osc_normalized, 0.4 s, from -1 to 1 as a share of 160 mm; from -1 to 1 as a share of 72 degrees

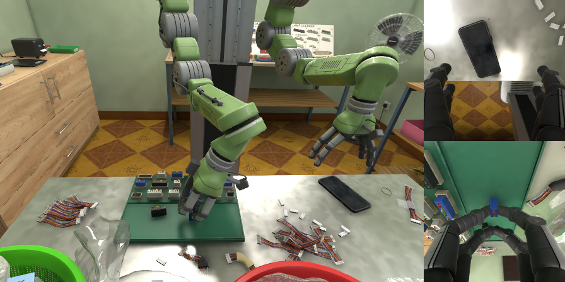R 593 -122 54, 0 -41 -91, 100 1 0, 5, tips 19 -11 146, 18 11 146, -18 3 146, -18 -6 145. L 467 302 117, 0 0 -100, 0 -100 0, 126, tips 18 74 147, 18 -74 147, -18 -74 147, -18 74 147. Base. Camera 998 -104 490, -85 6 -51, 5 100 4

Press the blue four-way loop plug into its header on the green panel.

[-0.109, -0.215, 0.167, 0.000, 0.000, 0.000, 1.00, 0.000, 0.000, 0.000, 0.000, 0.000, 0.000, 0.000, 0.000, 0.000, 0.000, 0.000, 0.000, 0.000, 0.000, 0.000, 0.000, 0.000, 0.000, -1.00, 0.000, 0.000, 0.000, 0.000, 0.000, 0.000, 0.000, 0.000, 0.000, 0.000, 0.000, 0.000, 0.000, 0.000, 0.000]
